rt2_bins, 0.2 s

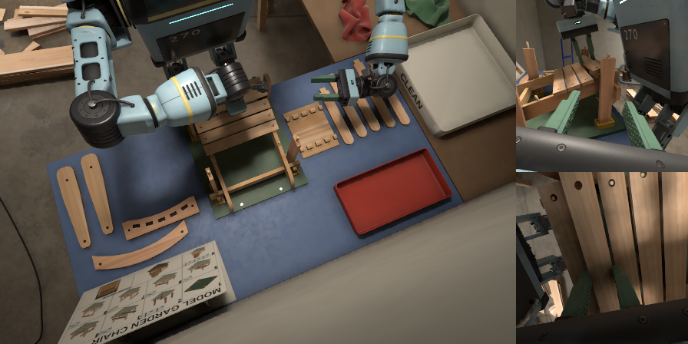R 308 5 192, -27 0 -96, 96 1 -27, 31. L 352 276 173, -35 -94 -2, -92 34 -19, 60. Base. Camera 782 -126 1112, -25 13 -96, 38 93 3

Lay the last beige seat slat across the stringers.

0 126 127 121 128 128 128 254 128 128 128 128 128 128 116 128 128 128
